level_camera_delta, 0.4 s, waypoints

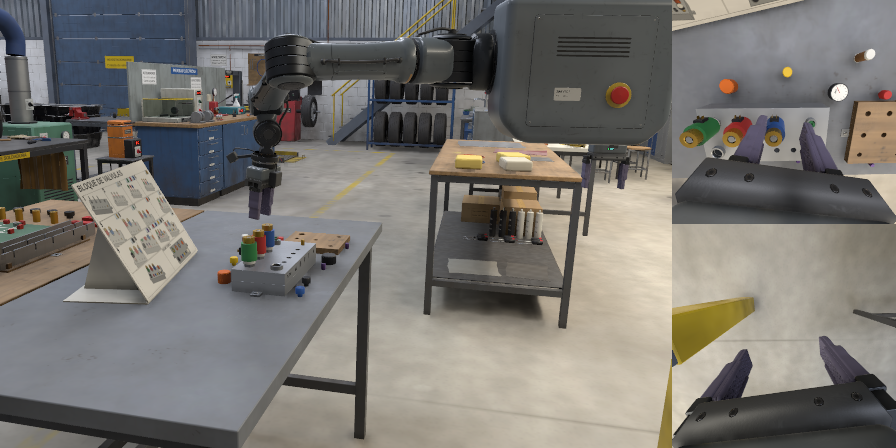R 799 280 1749, 0 100 0, -100 0 5, 94. L -191 331 1510, -10 99 4, 40 0 91, 47. Base. Camera 485, 0 23 97, 100 -2 0

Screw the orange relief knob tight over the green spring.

R500500500 L426548403497481490500 B500500500
